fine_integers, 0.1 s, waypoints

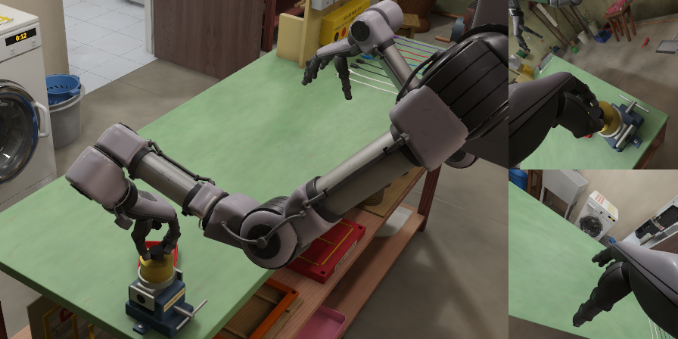R 530 -276 287, 0 0 -100, 100 0 0, 96, tips 15 -12 123, 26 105 124, 5 106 125, -16 106 122, -40 102 103. L 499 326 169, 0 0 -100, 25 97 0, 24, tips 16 -27 124, 22 -66 125, 5 -65 125, -12 -43 56, -28 -40 51. Base. Camera -201 990 987, 50 -67 -55, -78 -62 6
53031,-27636,28717,22215,22212,5,9600,1501,-1204,12307,2592,10541,12444,500,10632,12533,-1610,10617,12174,-3972,10201,10319,49892,32605,16924,3985,31123,43,2377,1563,-2677,12433,2222,-6649,12488,500,-6458,12469,-1175,-4255,5573,-2774,-4012,5056,0,0,0

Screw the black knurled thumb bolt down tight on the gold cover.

52991,-27648,28707,22215,22213,4,9600,1499,-1201,12307,2592,10539,12445,500,10631,12533,-1610,10615,12175,-3972,10200,10320,49826,32555,16896,1840,31335,50,2682,1558,-2450,12435,2225,-6881,12496,500,-6703,12489,-1164,-4259,5565,-2716,-3869,5223,2,9,1
